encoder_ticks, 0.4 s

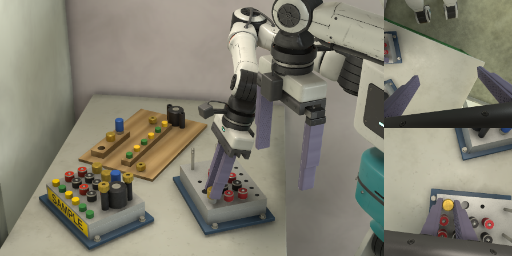R joints 106 64 -104 131 -100 81 76, 407 -255 88, 27 -4 -96, -14 -99 0, 24. L joints 139 13 -111 74 -43 98 -125, 435 58 345, 0 0 -100, 0 100 0, 128. Torso joints 317. Base. Camera 946 826 894, -36 -80 -47, -91 40 1
3251,2775,860,3538,908,2972,2909,24,3630,2194,788,2886,1560,3159,627,128,317,0,0,2048

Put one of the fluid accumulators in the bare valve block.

3227,2775,846,3532,885,2952,2908,14,3626,2189,788,2877,1560,3162,624,128,316,0,0,2048
